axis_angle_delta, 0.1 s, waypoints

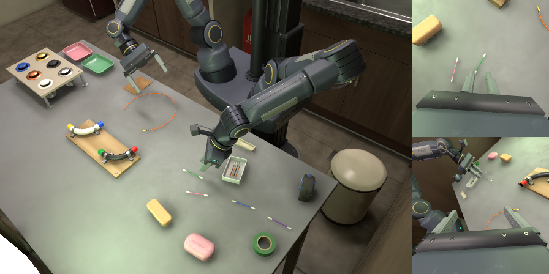R 413 -106 165, 7 86 -50, 85 -32 -43, 110. L 489 234 58, 30 -35 -89, -76 -65 0, 24. Camera 874 746 901, -41 -52 -75, -73 68 -7

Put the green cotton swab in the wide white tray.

right position: 0.0 0.0 0.0; rotation: 0.13 -0.72 0.69 0.1
left position: 1.1 -1.0 -0.2; rotation: 0.00 0.01 -1.00 10.0
